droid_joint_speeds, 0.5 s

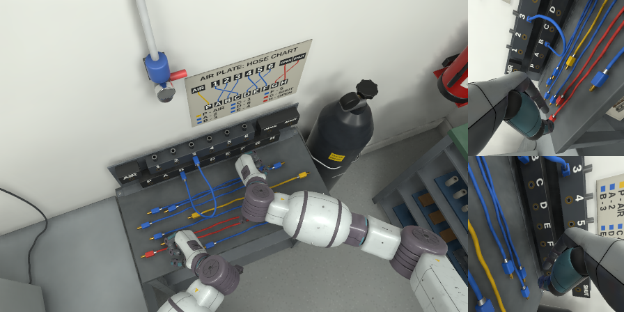R joints 51 25 -62 91 -11 -80 26, 766 -144 845, 24 -66 -71, 95 30 5, 7, tips 22 39 153, 24 78 154, 9 54 93. L joints 37 38 -56 114 -10 -95 41, 591 230 835, 6 58 -81, -100 3 -6, 6, tips 22 -39 153, 23 -77 155, 9 -54 93. Torso joints 548. Base. Camera 347 153 2059, 36 -17 -92, -37 -93 2

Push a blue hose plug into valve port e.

[-0.01, -0.07, -0.02, -0.18, -0.06, 0.01, 0.13, 0.94, 0.000, 0.000, 0.000, 0.000, 0.000, 0.000, 0.000, 0.000, 0.000, 0.12, -0.16, 0.02, -0.41, 0.02, 0.22, -0.03, 0.95, 0.000, 0.000, 0.000, 0.000, 0.000, 0.000, 0.000, 0.000, 0.000, 0.000, 0.000, 0.000, 0.000]
